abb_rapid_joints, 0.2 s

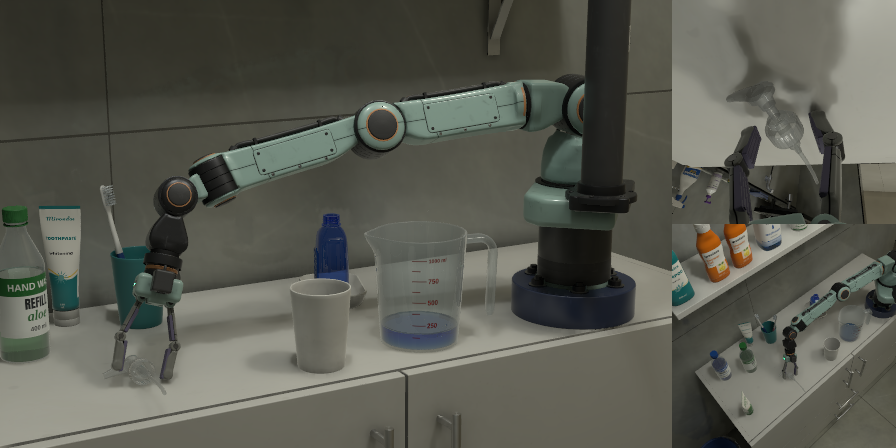R joints -32 88 20 24 -4 52 90, 450 421 24, 2 46 -89, -82 -49 -28, 45. Camera -149 1534 477, 30 -93 -23, -95 -31 -1
MoveAbsJ [-32.2,88.4,19.9,23.7,-4.5,52.4,89.8], vmax, fine, tool0;
g_MoveTo 45.3;

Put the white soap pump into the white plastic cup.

MoveAbsJ [-32.3,88.7,20.0,23.0,-4.4,52.7,89.8], vmax, fine, tool0;
g_MoveTo 28.2;
